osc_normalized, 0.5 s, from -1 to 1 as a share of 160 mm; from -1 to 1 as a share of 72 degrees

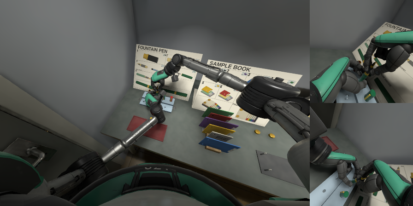R 559 -7 107, 3 -1 -100, 11 99 -1, 0, tips 15 39 124, 24 56 126, 6 51 125, -10 43 56, -22 42 51. L 554 -1 60, 77 -39 -50, -46 -89 0, 18, tips 15 -30 124, 24 -64 125, 6 -63 125, -10 -40 65, -22 -40 59. Base. Head 1 50. Camera 98 1 573, 60 1 -80, 2 -100 0

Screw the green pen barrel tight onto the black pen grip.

[0.001, 0.005, 0.000, 0.005, 0.002, 0.309, 1.00, 0.000, 0.000, 0.000, 0.000, 0.000, 0.000, 0.000, 0.000, 0.000, 0.000, 0.000, 0.000, 0.000, 0.000, 0.000, 0.000, 0.000, 0.000, 0.000, 0.000, 0.000, 0.61, 0.000, 0.000, 0.000, 0.000, 0.000, 0.000, 0.000, 0.000, 0.000, 0.000, 0.000, 0.000, 0.006, 0.007, 0.003, 0.000, 0.000, 0.000, 0.000, 0.000]
